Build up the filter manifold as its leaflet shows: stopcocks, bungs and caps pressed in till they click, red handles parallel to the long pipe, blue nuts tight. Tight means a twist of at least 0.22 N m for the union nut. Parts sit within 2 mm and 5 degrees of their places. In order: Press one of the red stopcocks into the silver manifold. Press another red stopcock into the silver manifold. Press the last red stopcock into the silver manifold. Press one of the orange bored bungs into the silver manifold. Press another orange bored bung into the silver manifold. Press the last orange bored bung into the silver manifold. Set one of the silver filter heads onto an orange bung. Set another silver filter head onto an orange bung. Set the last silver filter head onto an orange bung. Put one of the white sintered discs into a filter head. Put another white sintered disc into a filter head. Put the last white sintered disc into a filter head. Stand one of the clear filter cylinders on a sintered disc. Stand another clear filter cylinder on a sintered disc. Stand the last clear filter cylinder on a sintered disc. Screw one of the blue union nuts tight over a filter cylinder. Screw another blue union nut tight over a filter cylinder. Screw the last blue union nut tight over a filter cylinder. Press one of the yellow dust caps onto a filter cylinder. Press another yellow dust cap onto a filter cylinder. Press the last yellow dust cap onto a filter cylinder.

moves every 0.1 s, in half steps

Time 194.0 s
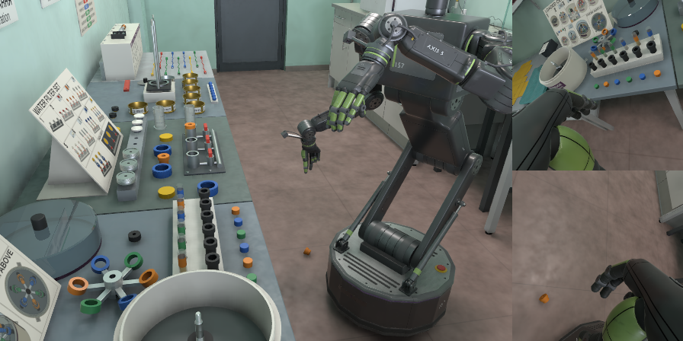C528 R565725676501597475532523592053t515513624i524581626m506581625r490540566l478539559e623638672 L560592488500600500575500566096t515512623i521394624m504394625r487393622l472396602e647573485

R526504533507520508500e522492503
R522504526506518506500e517494500
R518504521506516504500e513496500
R515500518506512504500e511496501
R511500513503508503500e509498501
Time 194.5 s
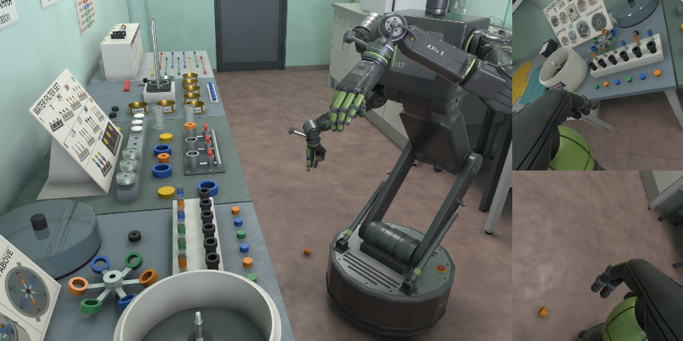C528 R570726682493598481544520588053t515513624i524581626m506581625r490540566l478539559e628637673 L560592488500600500575500566096t515512623i521394624m504394625r487393622l472396602e647573485

R506500506
hold
hold
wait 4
R501500502
hold
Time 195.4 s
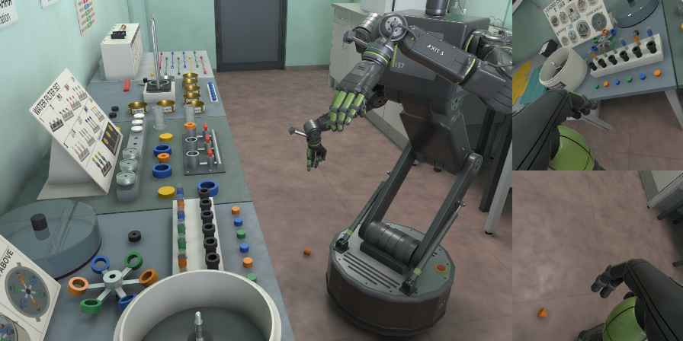C528 R570727684492598481545520587053t515513624i524581626m506581625r490540566l478539559e628637673 L560592488500600500575500566096t515512623i521394624m504394625r487393622l472396602e647573485

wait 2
Rt500498501i499502500m500497499
Rt500492501i497510501m499484491
Rt500483501i494519500m499468474
Rt500479499i494521498m500468457
Rt500483498i494514497m501480464
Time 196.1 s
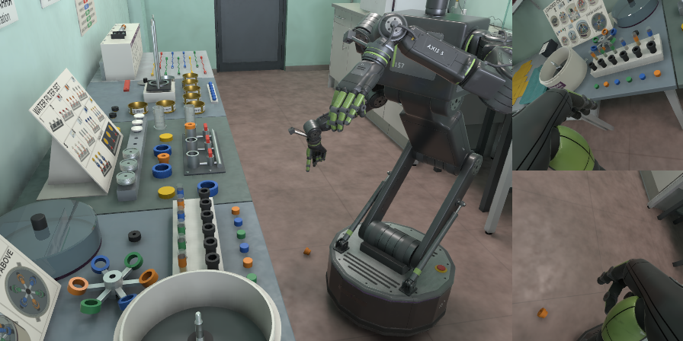C528 R570727684492598481545520587065t515494625i518602625m505546590r490540566l478539559e628637673 L560592488500600500575500566096t515512623i521394624m504394625r487393622l472396602e647573485

Ri498507498m501494480
Ri498502499m501499491
Rm500500495
Rm500500496
R502500499 L502502499
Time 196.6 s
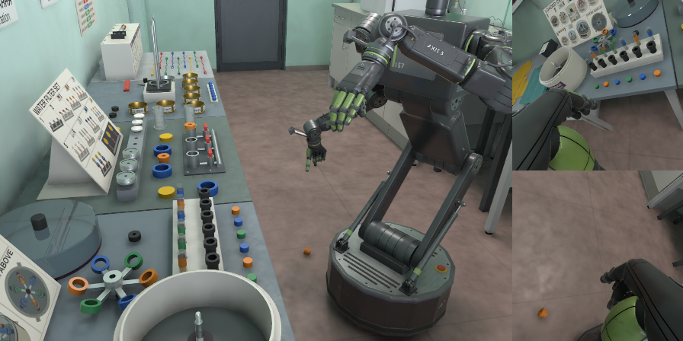C528 R570727684492598481545520587071t515488623i515604624m506543575r490540566l478539559e628637673 L560592488500600500575500566096t515512623i521394624m504394625r487393622l472396602e647573485

R500506500e500508500 L502506499e500510500
R500516500e500518500 L502514499e500518500
R500522500e500524500 L500522500e500524500
R500526500e502530499 L500528500e500528500
R500534500e502536499 L501534502e500536500
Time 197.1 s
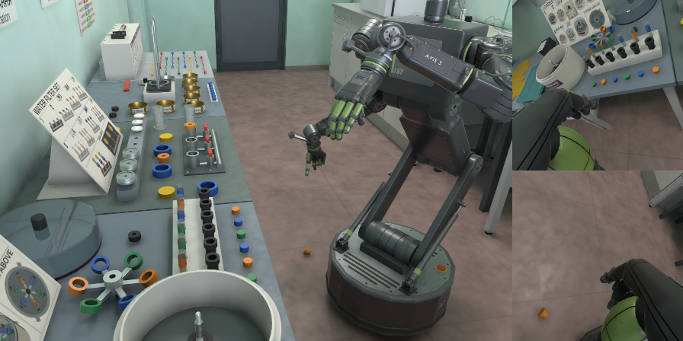C528 R570733684492598481545520587071t515488623i515604624m506543575r490540566l478539559e628642673 L560598488500600500575500566096t515512623i521394624m504394625r487393622l472396602e647578485

R501540497e500540500 L502540499e500542500
R502546499e497542499 L502546499e502544499
R500548500e497542497 L502548499e502546499
R500544500e497542497 L500546500e500544500
R500538500e500540500 L500538500e500540500
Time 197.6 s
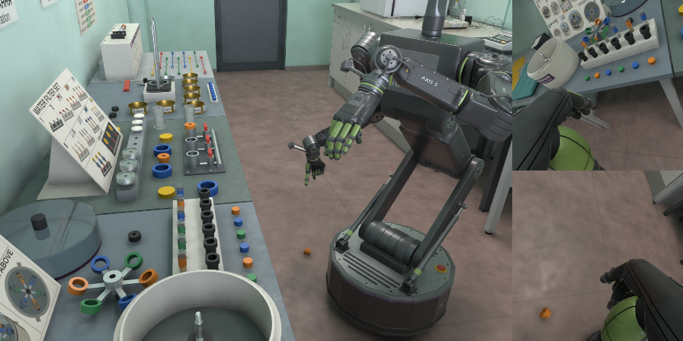C528 R570746683492598481545520587071t515488623i515604624m506543575r490540566l478539559e628653672 L560611488500600499575501566096t515512623i521394624m504394625r487393622l472396602e648590485

R500538500e501540502 L500538500e500540500
R500536500e501540502 L502538499e500540500
R500538500e500540500 L502538499e500540500
R500540500e499540498 L500540500e500540500
R500538500e500540500 L500538500e500540500
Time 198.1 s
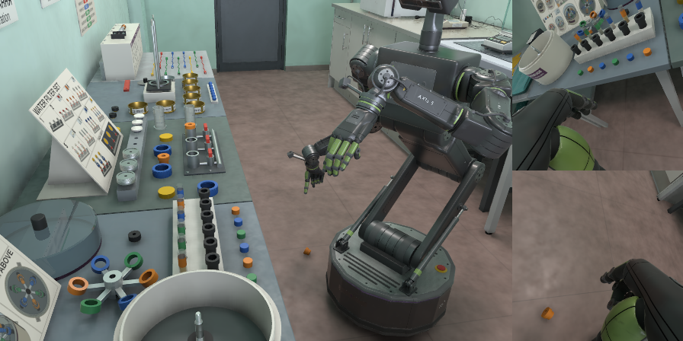C528 R570756684492598481545520587071t515488623i515604624m506543575r490540566l478539559e628664672 L560621488500600499575501566096t515512623i521394624m504394625r487393622l472396602e648601485

R500538500e500540500 L499540498e500540500
R500538500e500540500 L499538498e500540500
R500536500e502540499 L502536499e500538500
R502538499e500540500 L502538499e500540500
R502540499e500540500 L500542500e500540500
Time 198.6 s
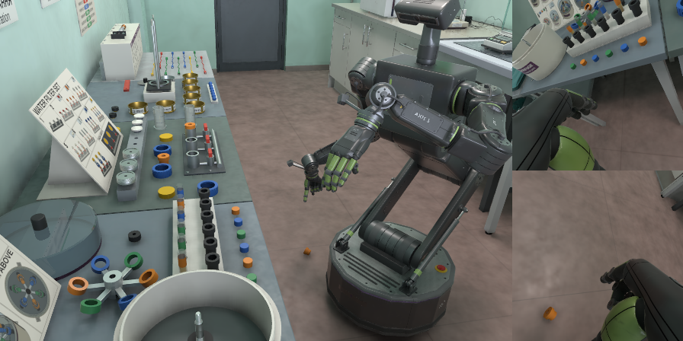C528 R571768684492598481545520587071t515488623i515604624m506543575r490540566l478539559e628676672 L560633488500600500575501566096t515512623i521394624m504394625r487393622l472396602e648612485

R500538500e500540500 L500540500e500540500
R497536499e500540500 L499536498e500538500
R500540500e500542500 L499540498e500542500
R500540500e500540500 L500540500e500542500
R500536500e500538500 L500538500e500540500
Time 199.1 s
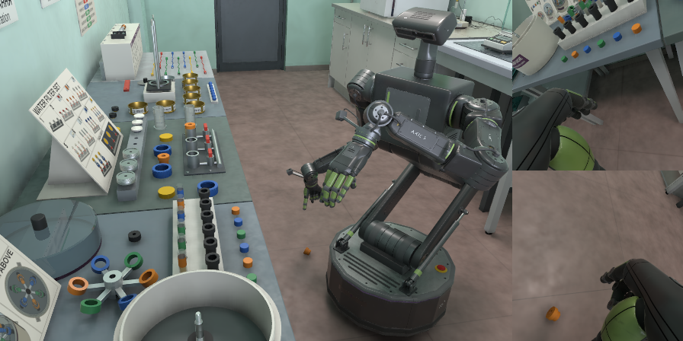C528 R570780684492598481545520587071t515488623i515604624m506543575r490540566l478539559e628687672 L560644488500600500575501566096t515512623i521394624m504394625r487393622l472396602e648624485

R499536498e501538502 L500536500e500538500
R500540500e500540500 L499540498e500540500
R500538500e502540499 L499538498e500538500
R500538500e502540499 L500540500e500540500
R500538500e500540500 L502540499e502542499
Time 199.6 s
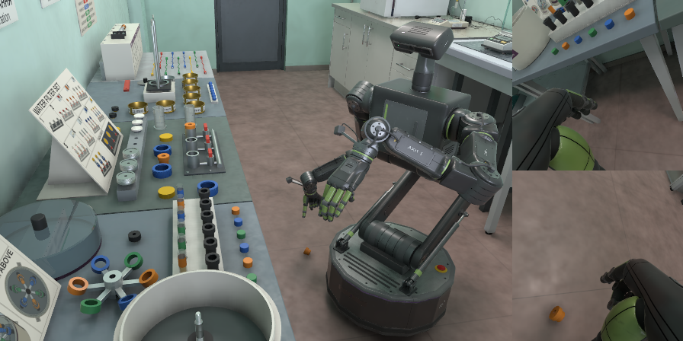C528 R570791684492598481545520587071t515488623i515604624m506543575r490540566l478539559e628698672 L560655489500600499575501566096t515512623i521394624m504394625r487393622l472396602e647635485

R502540499e500540500 L501542497e502542499
R499538498e500540500 L499540498e500540500
R500538500e501540502 L500538500e500538500
R500538500e501540502 L500538500e500540500
R500538500e500540500 L499540498e500542500
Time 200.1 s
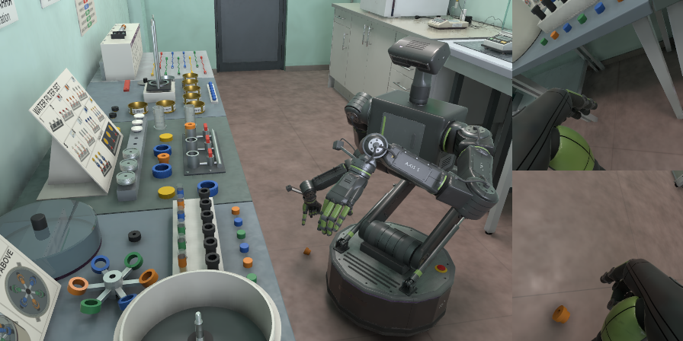C528 R571802683492598481545520587071t515488623i515604624m506543575r490540566l478539559e628709673 L560667488500600499575501566096t515512623i521394624m504394625r487393622l472396602e648646485

R500536500e500540500 L499538498e500540500
R500540500e500540500 L500540500e500540500
R500540500e500542500 L500540500e500540500
R499536498e502540499 L499538498e500540500
R500532500e503538501 L499534498e500538500
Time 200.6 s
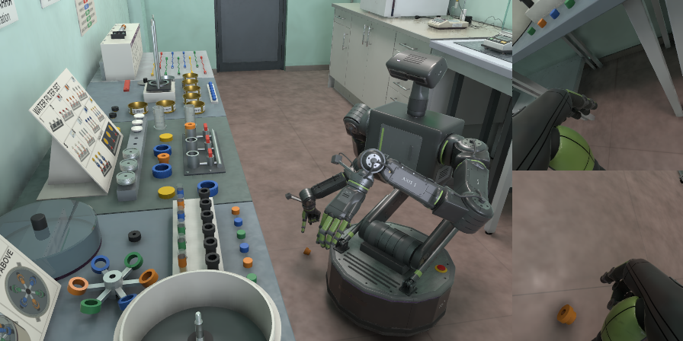C528 R570813683492598481545520587071t515488623i515604624m506543575r490540566l478539559e628720673 L560677488500600500575501566096t515512623i521394624m504394625r487393622l472396602e647657485

R500526500e505536502 L499528498e498532501
R500520500e503526503 L500520500e498524501
R500514500e501516502 L500514500
R500506500
hold
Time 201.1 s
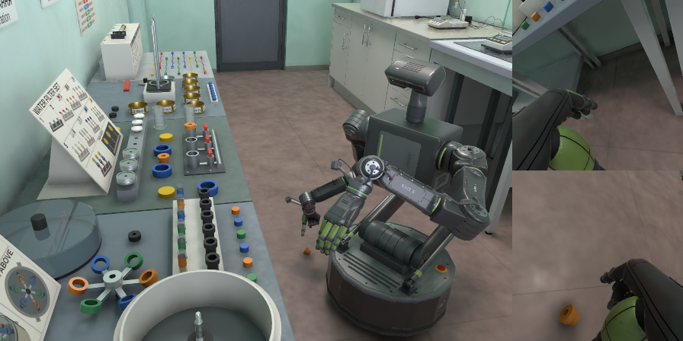C528 R570817683492598481545520587071t515488623i515604624m506543575r490540566l478539559e628727673 L560681488500600500575501566096t515512623i521394624m504394625r487393622l472396602e647663485

hold
hold
hold
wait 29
R503512497t500506501i500497501e492500507
R506528494t500516501i500488501e486498513
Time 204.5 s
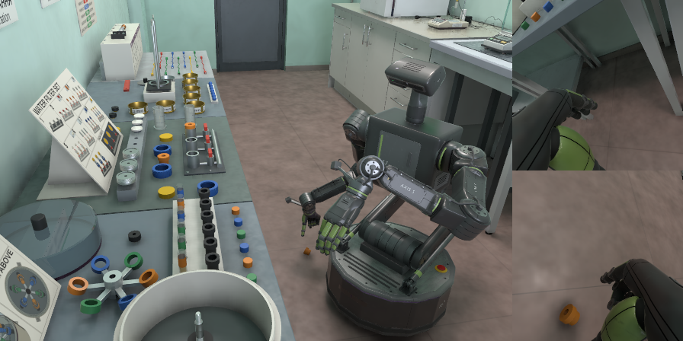C528 R571818683492598481545520587069t515489623i515603625m506543575r490540566l478539559e628726674 L560681488500600499575501566096t515512623i521394624m504394625r487393622l472396602e647663485

R507532496t500515501i500488501e481498517
R506532494t500512500i500489500e480498515
R506532494t500512500i500490499e477498512
R506532494t500513500i500490500e477500508
R507530496503500501500t500506500i500489500e483504500
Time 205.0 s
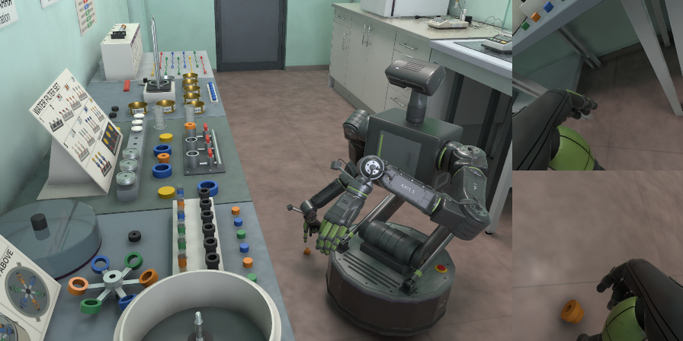C528 R573828681492598481545521587037t515511624i515584625m506543575r490540566l478539559e622726677 L560681488500600499575501566096t515512623i521394624m504394625r487393622l472396602e647663485

R509532495t500504500i500495500
R507532496t500502500i500496500
R506532494i500498500
R508532493i500496500
R506526494t501511499i501486498m500500498r500500498l501500499
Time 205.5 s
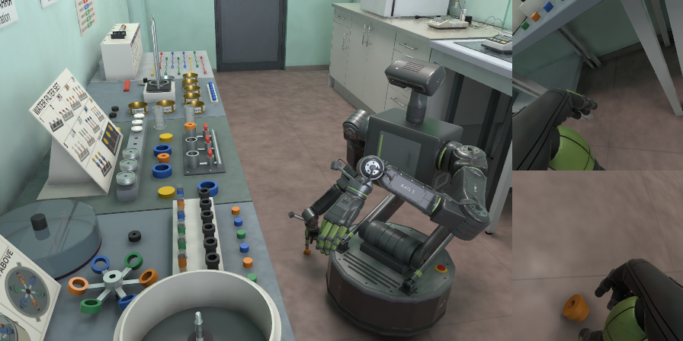C528 R575837680491598482545520587029t515516624i515576626m506543575r490540566l478539559e618729673 L560681488500600499575501566096t515512623i521394624m504394625r487393622l472396602e647663485

R503514497t501505499i501495499m500500499r499500500l501500500
R502504499t500499500i500503500m500500501r500500501l500500501
Ri499508501m500500501
hold
R500502500t500499500
